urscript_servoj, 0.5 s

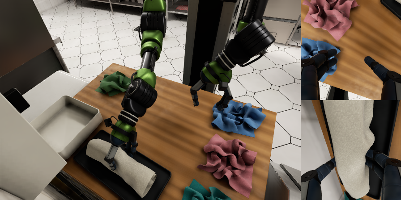R joints -22 39 47 -49 -31 -123, 803 -1 42, 44 0 -90, -90 8 -44, 50, tips 0 -31 145, 12 36 147, -12 36 147. L joints 5 4 122 39 -98 119, 520 188 135, 21 0 -98, 37 -93 7, 60, tips 0 39 145, 12 -38 147, -12 -38 147. Torso joints 686. Base. Camera 960 251 600, -57 -39 -72, -50 87 -7
servoj([-0.3831, 0.6769, 0.8120, -0.8562, -0.5405, -2.1382]) # right
rq_move(154) # right
set_thumb([0.000, -0.031, 0.145]) # right
set_index([0.012, 0.036, 0.147]) # right
set_middle([-0.012, 0.036, 0.147]) # right
servoj([0.0856, 0.0780, 2.1273, 0.6808, -1.7076, 2.0708]) # left
rq_move(133) # left
set_thumb([0.000, 0.039, 0.145]) # left
set_index([0.012, -0.038, 0.147]) # left
set_middle([-0.012, -0.038, 0.147]) # left
set_torso([0.686])
set_base([0.000, 0.000, 0.0000])

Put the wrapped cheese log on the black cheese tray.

servoj([-0.3836, 0.6756, 0.8139, -0.8560, -0.5414, -2.1390]) # right
rq_move(131) # right
set_thumb([0.000, -0.039, 0.146]) # right
set_index([0.012, 0.038, 0.147]) # right
set_middle([-0.012, 0.037, 0.147]) # right
set_thumb([0.000, 0.038, 0.145]) # left
set_middle([-0.012, -0.039, 0.146]) # left
set_base([0.000, 0.000, -0.0003])
